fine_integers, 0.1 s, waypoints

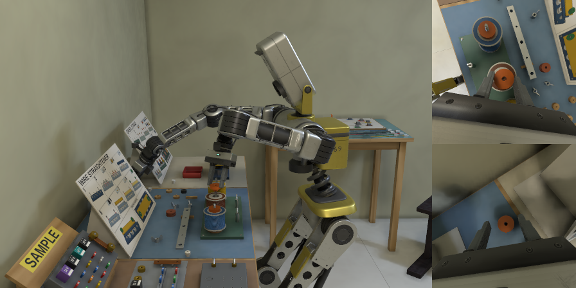R 697 -278 59, 50 -28 -82, -49 -87 0, 59. L 372 30 137, 27 33 -90, 78 -63 0, 41. Base. Camera 555 1540 733, -12 -95 -28, -99 13 -2
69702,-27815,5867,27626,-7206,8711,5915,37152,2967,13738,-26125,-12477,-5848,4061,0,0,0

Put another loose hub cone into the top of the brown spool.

69706,-27819,5849,27742,-7150,8725,5915,37159,2970,12012,-26219,-12383,-5810,3075,39,-5,2
